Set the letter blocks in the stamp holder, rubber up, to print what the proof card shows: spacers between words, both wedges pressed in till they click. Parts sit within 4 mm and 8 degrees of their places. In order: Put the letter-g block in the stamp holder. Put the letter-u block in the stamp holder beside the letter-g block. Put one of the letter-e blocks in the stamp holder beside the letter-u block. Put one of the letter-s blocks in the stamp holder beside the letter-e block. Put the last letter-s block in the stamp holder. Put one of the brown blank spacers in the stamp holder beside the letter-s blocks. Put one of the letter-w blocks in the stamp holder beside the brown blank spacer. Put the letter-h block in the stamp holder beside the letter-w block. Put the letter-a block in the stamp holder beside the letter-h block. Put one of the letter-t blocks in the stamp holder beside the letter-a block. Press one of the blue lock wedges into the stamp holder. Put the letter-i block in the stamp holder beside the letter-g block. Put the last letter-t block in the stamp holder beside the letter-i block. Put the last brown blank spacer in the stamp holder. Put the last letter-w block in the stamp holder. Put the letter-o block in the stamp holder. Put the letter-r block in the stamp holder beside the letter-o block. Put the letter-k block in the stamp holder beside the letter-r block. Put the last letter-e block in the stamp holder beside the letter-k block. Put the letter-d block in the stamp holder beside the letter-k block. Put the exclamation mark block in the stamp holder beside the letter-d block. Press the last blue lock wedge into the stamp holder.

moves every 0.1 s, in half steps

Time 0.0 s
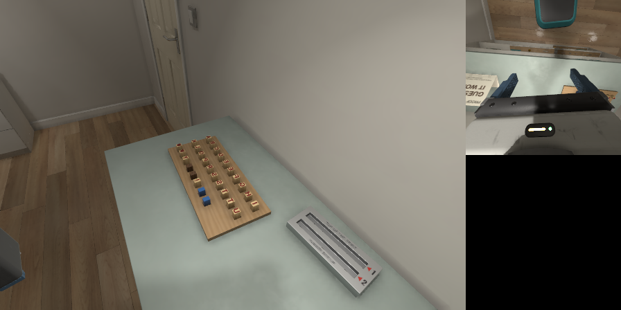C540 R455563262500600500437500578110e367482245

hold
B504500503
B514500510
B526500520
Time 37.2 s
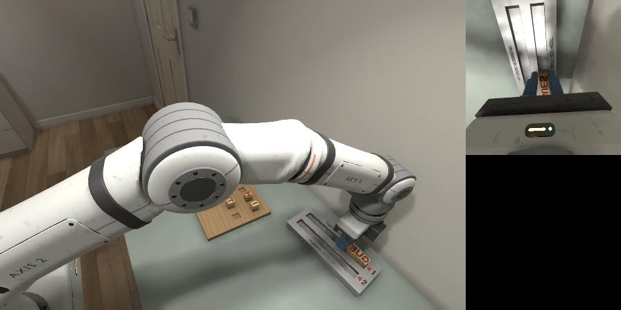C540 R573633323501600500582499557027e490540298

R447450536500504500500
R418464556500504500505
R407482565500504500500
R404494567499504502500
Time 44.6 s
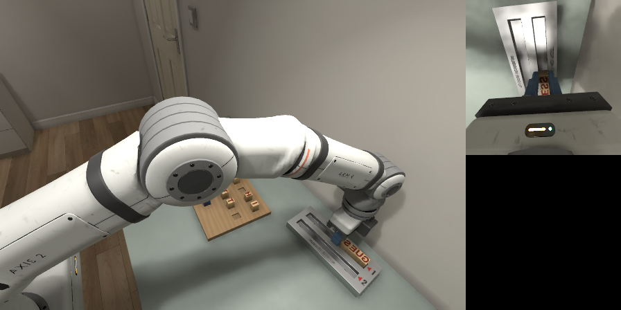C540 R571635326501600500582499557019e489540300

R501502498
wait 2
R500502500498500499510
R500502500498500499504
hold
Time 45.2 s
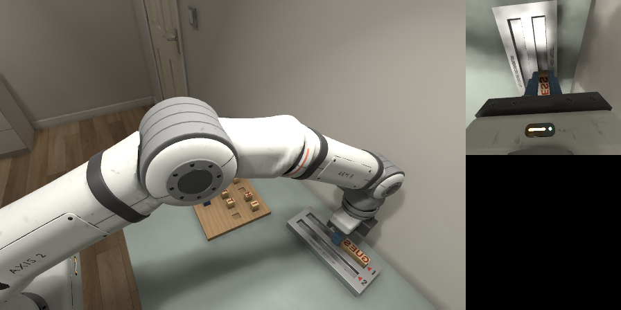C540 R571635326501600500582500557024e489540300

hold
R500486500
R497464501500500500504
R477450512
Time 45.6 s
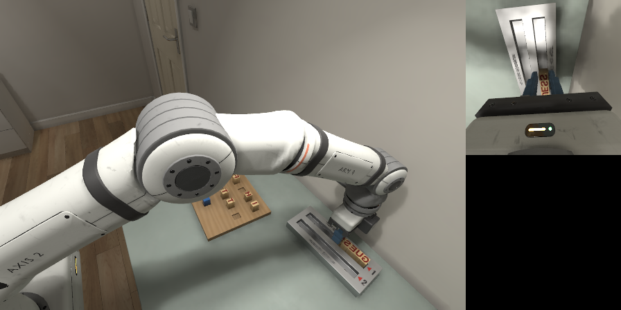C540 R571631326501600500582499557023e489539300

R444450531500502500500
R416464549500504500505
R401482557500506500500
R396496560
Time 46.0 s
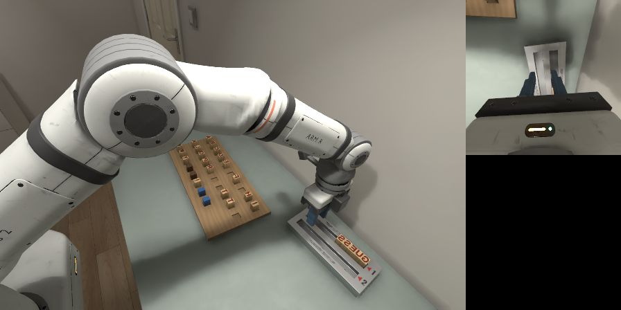C540 R554625336501600500584499555032e479525303

R396498560499504502500
R396498560499504502500
R396500560501504503500
R398500560502504501500
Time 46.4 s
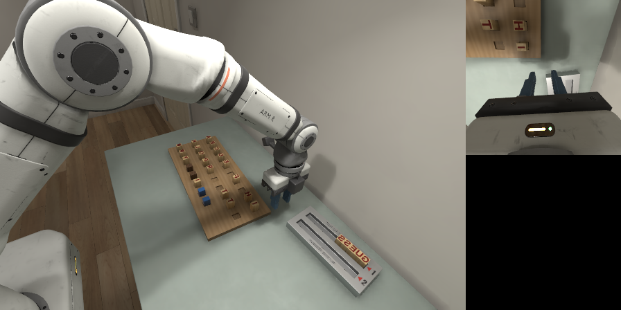C540 R533625349501600500585500552032e468516309

R398498560500504500500
R396498560499504502500
R396500560499504502500
R396500560501504503500
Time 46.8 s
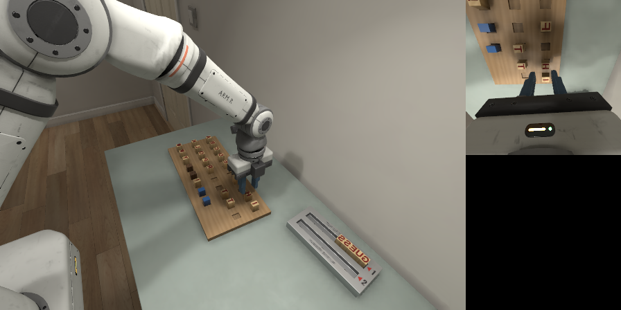C540 R512625361501600499587500550032e457510315

R396500560502504501500
R396498560500504500500
R396498560499504502500
R398500560501504503500
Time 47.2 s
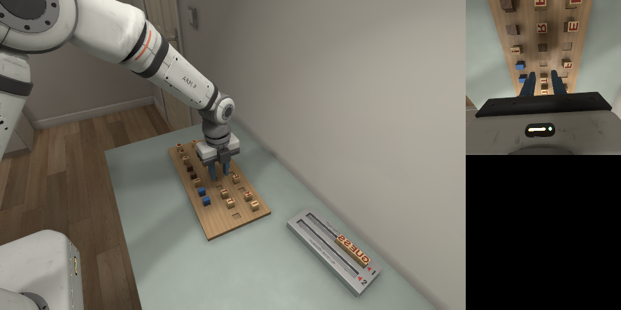C540 R491625374500600499588500547032e446506320

R398502559501504503500
R406506555500504500500
R419514546500504500500
R442522532499504502500
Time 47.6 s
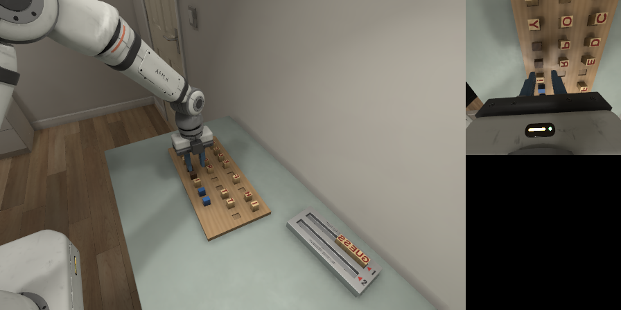C540 R473627384501600499590500545032e437506326

R469524518
R489518507
R497508501502500501500
hold
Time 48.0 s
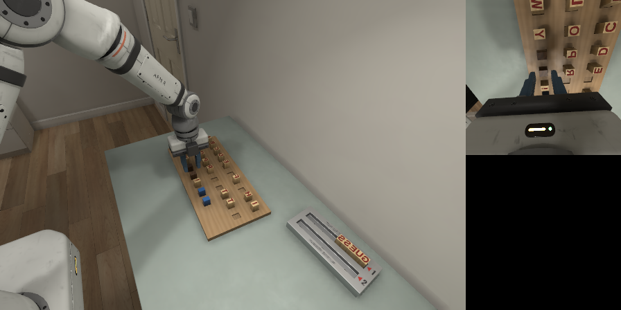C540 R470630386500600499590500544032e436507329

hold
R500500500
R500508500
R500520500
R500528500500500500496
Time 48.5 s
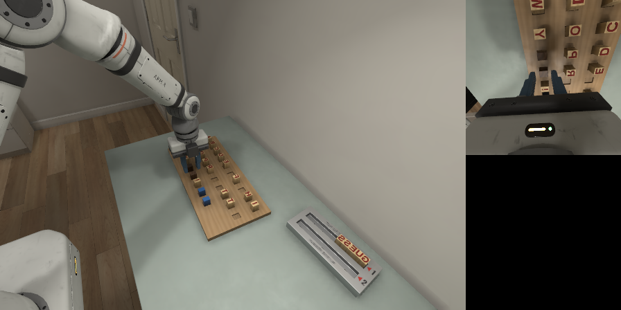C540 R470632386500600500590500544032e437508329

R500528500
R501520498
R500510500
R500502500
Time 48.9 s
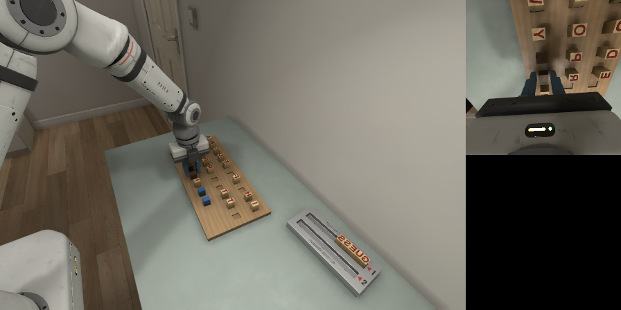C540 R471636386500600500590500544028e438510331

hold
R500498500500500500484
hold
hold
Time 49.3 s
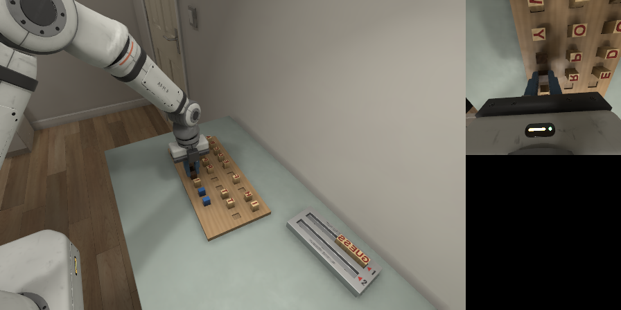C540 R471636386500600500590500544019e438510331

hold
R500492500
R500478500500500500490
R505454497
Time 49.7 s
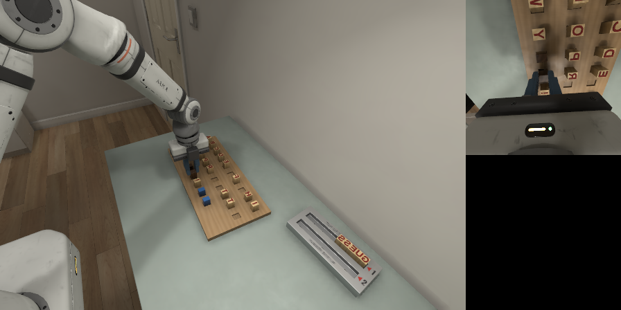C540 R471633386500600500590500544019e438509330

R515430492500498500500
R536428478500496500500
R566450462
R589476450498496499500
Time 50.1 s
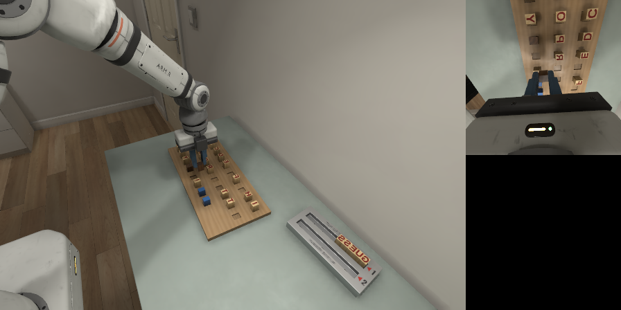C540 R480621381500600500589500546019e438504323

R598492447498496499500
R599498445500496500500
R599500445501496498500
R599502445
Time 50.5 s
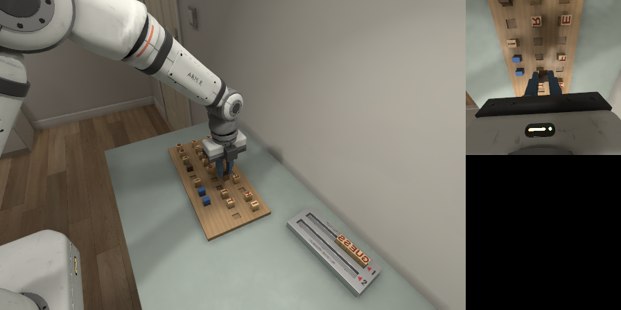C540 R500621369500600500587500548019e447505318

R598500447499496497500
R599500445500496500500
R599500445500496500500
R599500445500496500500
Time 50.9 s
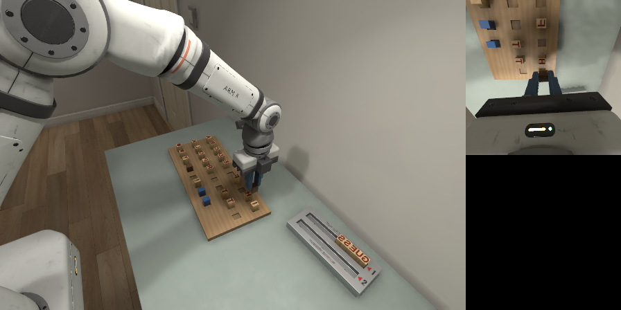C540 R520621358499600500586500551019e457509313

R598500447499496497500
R599500445499496497500
R599500445
R597500444500496500500
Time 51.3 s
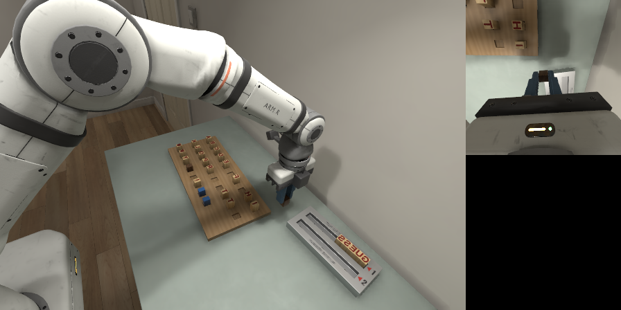C540 R540621346500600500585500553019e468516309

R596500446501496498500
R596500446501496498500
R596500446501496498500
R589506450
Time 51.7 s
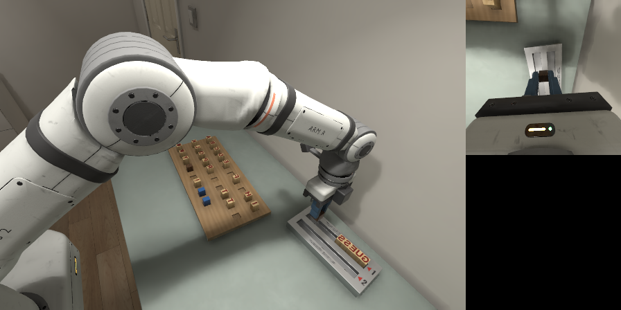C540 R560621335500600500583500556019e479525304

R573516460498496499500
R550522474
R528522485501498498500
R510516495
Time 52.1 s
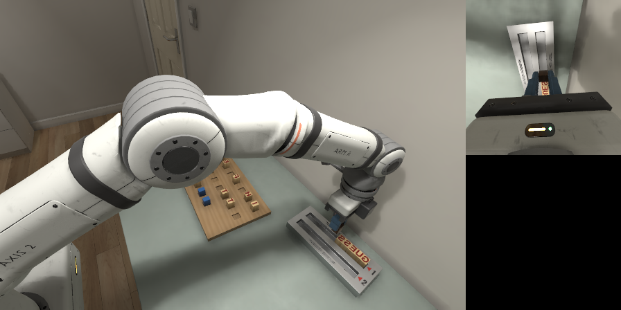C540 R569625330501600500582500557019e486534301

hold
hold
hold
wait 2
R499512497
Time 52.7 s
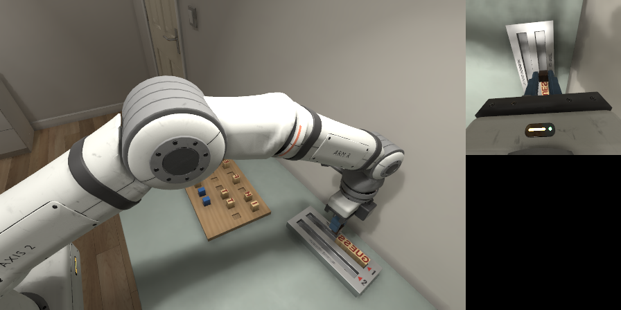C540 R569626330501600500582499557019e486535301

R499526497
R499532497
R500526500
R500524500
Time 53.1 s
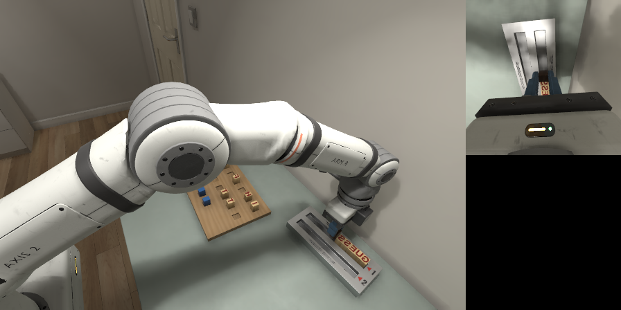C540 R569631330501600500582499557019e487537302

R500522500
R503518499
R503512497
hold
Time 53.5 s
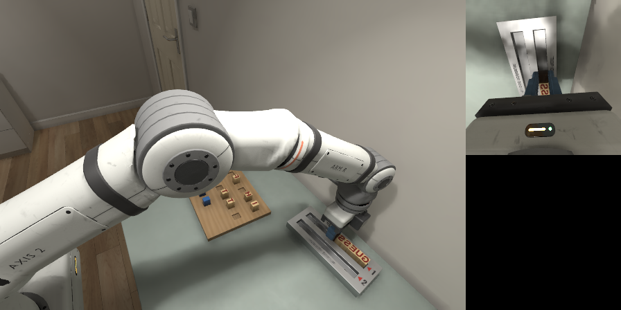C540 R569635330501600500582499557019e488539302

R501502498
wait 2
R501502498500500500510
R501502498500500500504
hold
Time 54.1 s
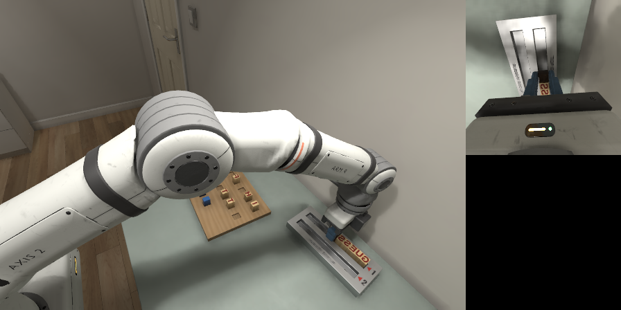C540 R569635329501600500582499557026e488539302

hold
R497486501
R497466503500500500504
R479450514
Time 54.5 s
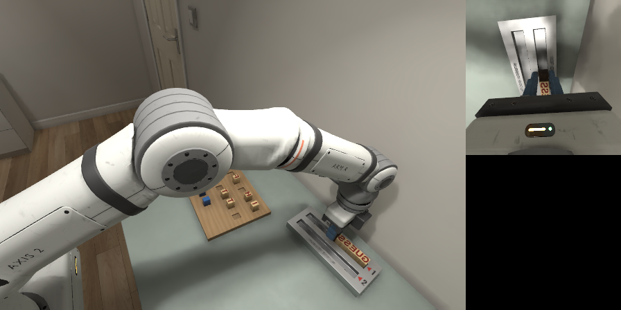C540 R569633330501600500582499557023e487537301

R449450537500502500500
R422464555498504499506
R410482568
R405494569499504502500
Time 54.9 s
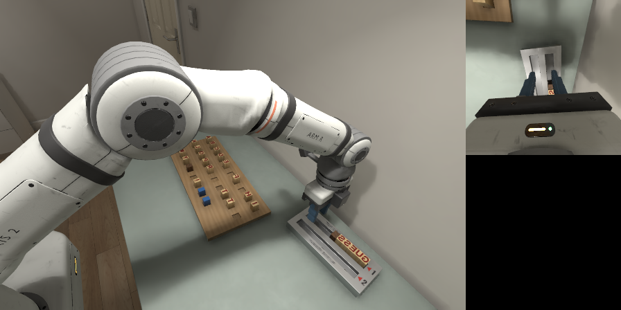C540 R556625340502600500583499555032e478526306

R403498569
R403500569501504503500
R403500569
R405500569500504500500
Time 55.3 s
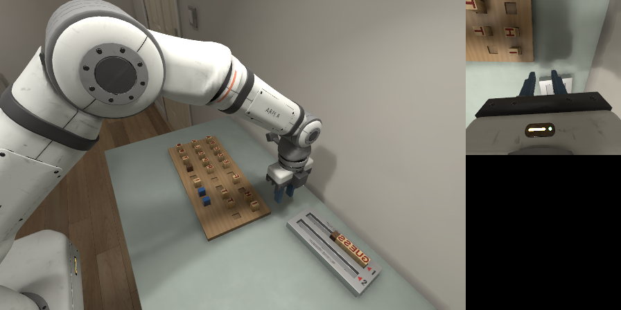C540 R536625354500600500585500553032e468518312

R405498571500504500500
R403500570
R405500569499504502500
R405500569
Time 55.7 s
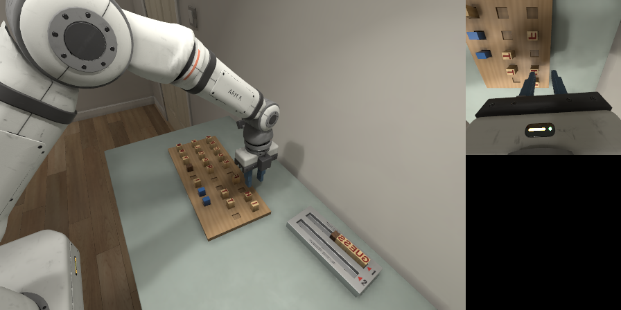C540 R517625368501600499586500551032e458514319

R405498571502504501500
R403498569502504501500
R403500569
R405500569499504502500
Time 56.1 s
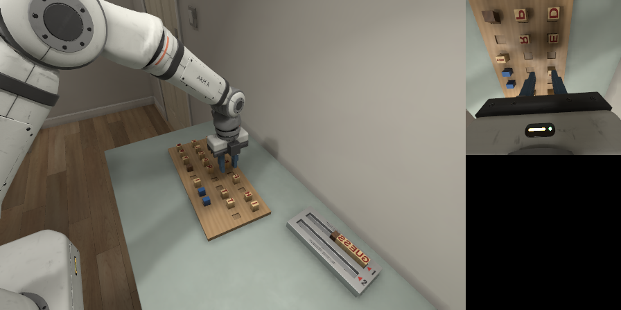C540 R498625383501600500587500549032e449512326

R405500569
R405498569500504500500
R403498569
R403500569501504503500
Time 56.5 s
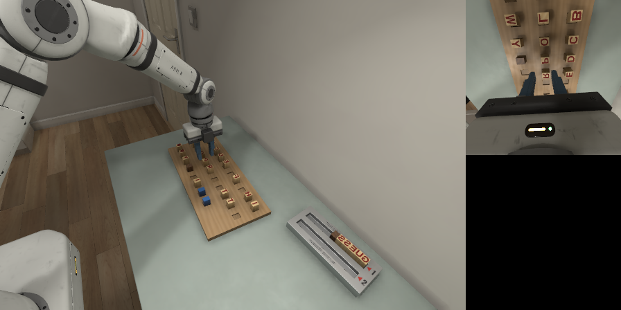C540 R479625397501600499588500547032e439512333

R405502569501504503500
R415506564
R427516553500502500500
R449520537
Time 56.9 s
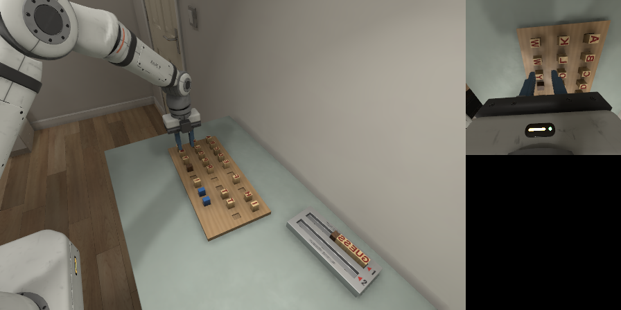C540 R461627410500600499589500545032e431515340

R471524520
R489518509502502501500
hold
hold
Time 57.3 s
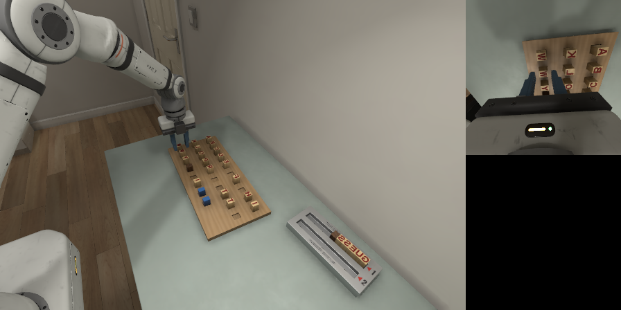C540 R457630413500600500590500544032e430517343

hold
R500514500
R500526500500500500496
R500532500
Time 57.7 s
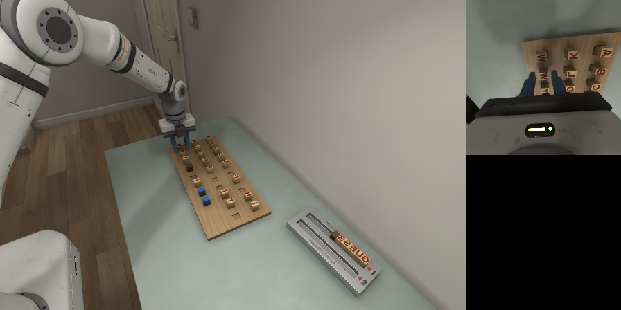C540 R457634413500600500590500544032e430519344

R500524500
R500514500
hold
hold
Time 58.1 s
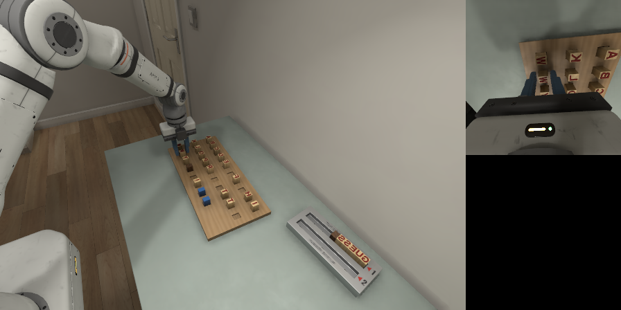C540 R458636413500600500590500544028e431520345

R500498500500500500484
hold
hold
hold
R500498500
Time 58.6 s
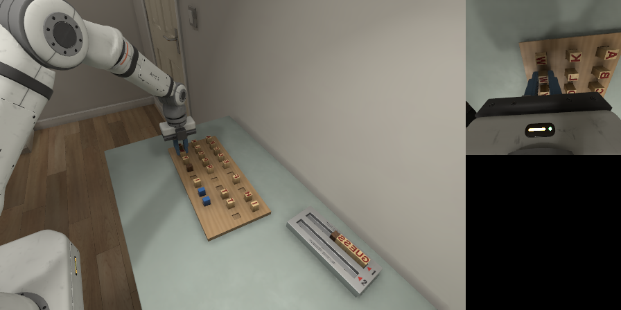C540 R458636413500600500590500544019e431520345

R500482500500500500490
R501462498
R512436489500498500500
R530422478
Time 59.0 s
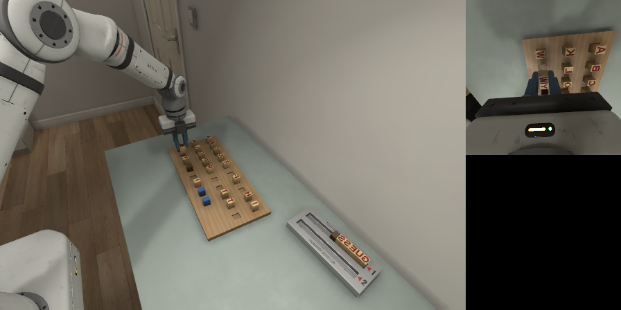C540 R459627412500600500590500544019e430517342

R559440458500496500500
R583468442
R597492431500496500500
R599496430
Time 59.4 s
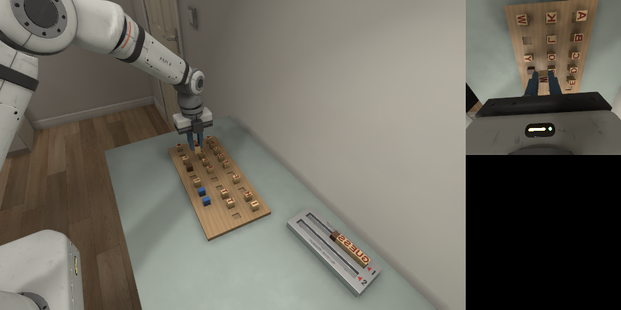C540 R476621400500600500588500547019e436511334

R597500430498496499500
R597500430498496499500
R597500430498496499500
R597500430
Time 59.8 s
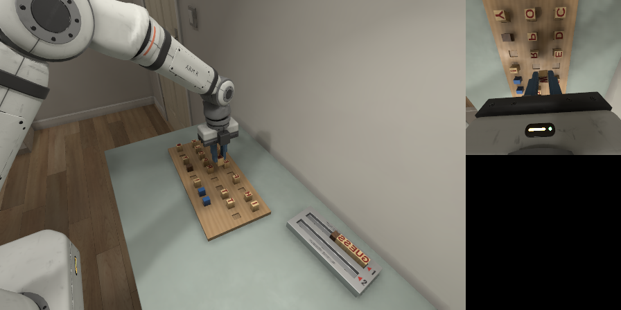C540 R495621385500600500587501549019e445510327

R597500430501496498500
R599500430501496498500
R599500430501496498500
R597500430498496499500
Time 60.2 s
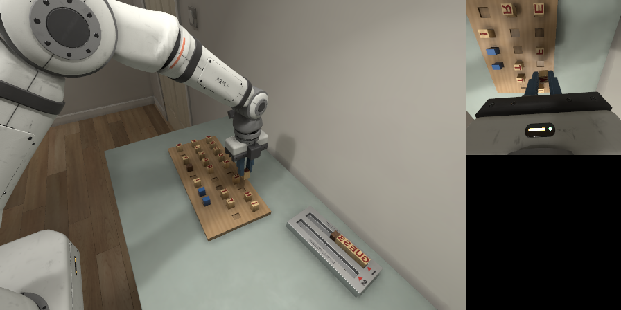C540 R515621371500600500586500551019e455512320

R597498431
R597498430500496500500
R597500430501496498500
R597500430
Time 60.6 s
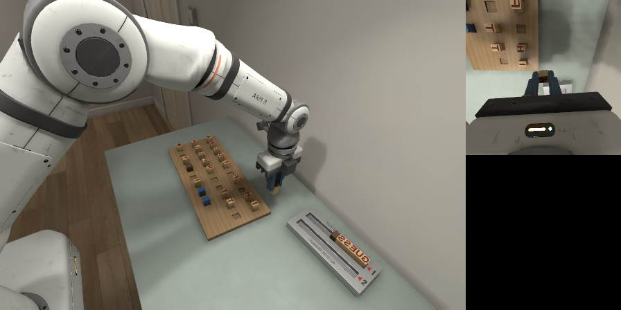C540 R535621356500600500585500553019e465516313

R597500431499498497500
R599500430500496500500
R597500430500496500500
R595502431500496500500
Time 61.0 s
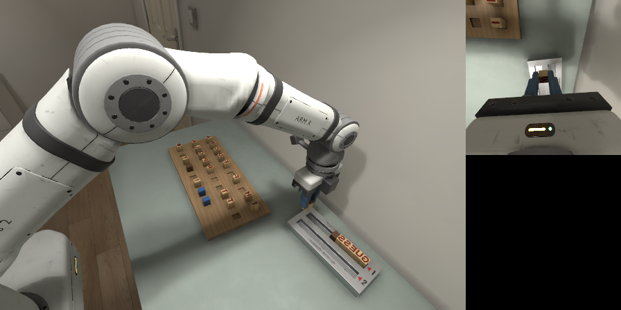C540 R554621342500600500583500555019e476524307

R581510441499496497500
R565518453
R540524471
R519522485
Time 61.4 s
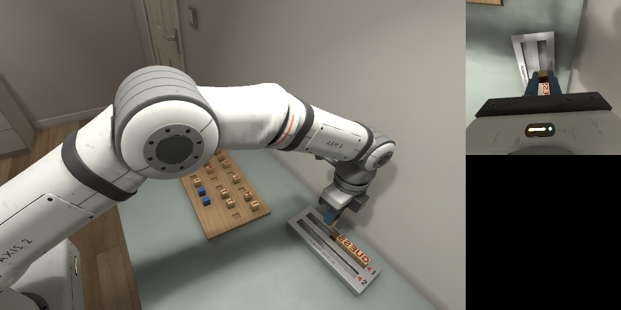C540 R566625334500600500582500557019e484533303

R506512495
R500504500
R500500500
hold
R500502500
R500512500
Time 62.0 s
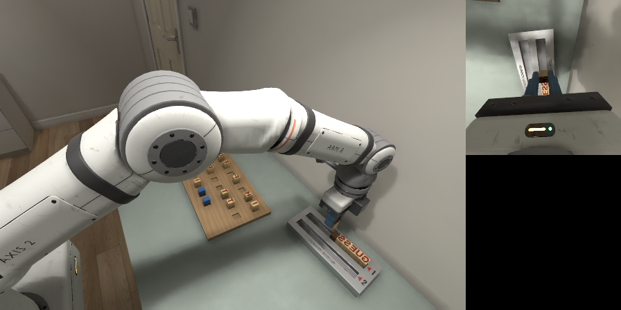C540 R567626333501600500583500557019e485534303

R500524500
R500528500
R500526500
R498524499
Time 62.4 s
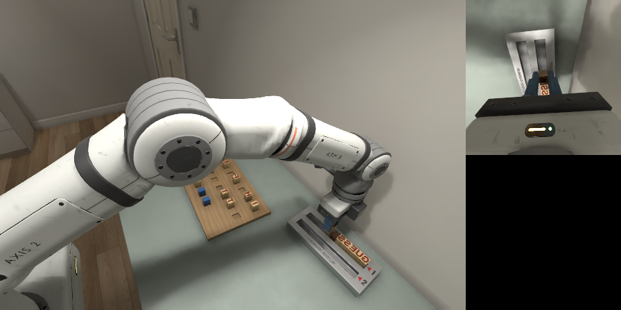C540 R567631333501600500583500556019e486536303

R499524497
R501518496
R503510497
R503504499
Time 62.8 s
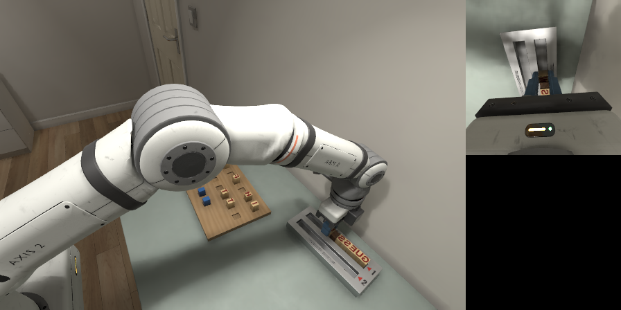C540 R567635333501600500583500556019e487538303

hold
hold
R500500500500498500510
R500500500500498500504
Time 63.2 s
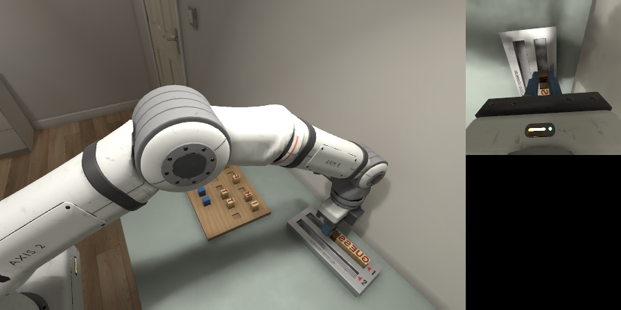C540 R567635333501600500582500557023e487538303

hold
hold
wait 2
R498490499500500500504
R498470499
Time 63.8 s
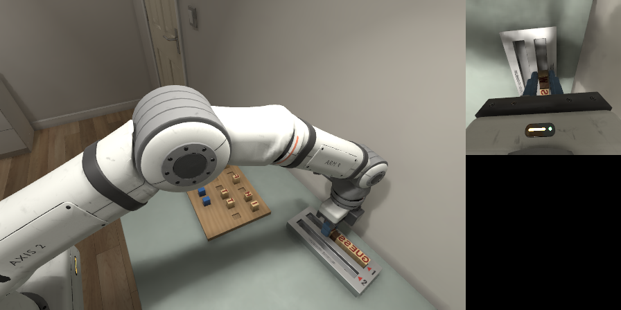C540 R567635333501600500582500557023e487538303

R482454509500502500500
R454448526500504500500
R426462542500506500505
R411480550500508500500
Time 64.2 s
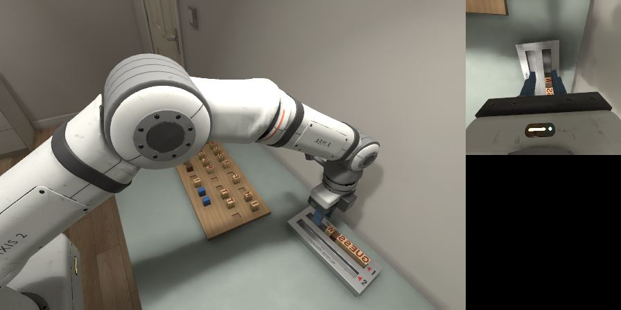C540 R559626337501600500583499555032e481528305

R406494553499508502500
R406498555499508502500
R406498555500508500500
R404500554502506501500
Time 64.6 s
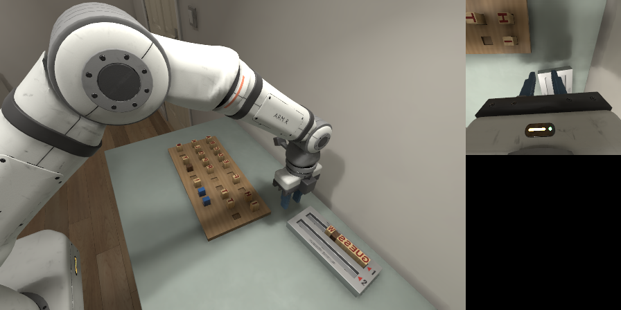C540 R540625349501600499586500550032e470519310

R404500554501506503500
R406502553499506502500
R416508547499508502500
R431516539499508502500
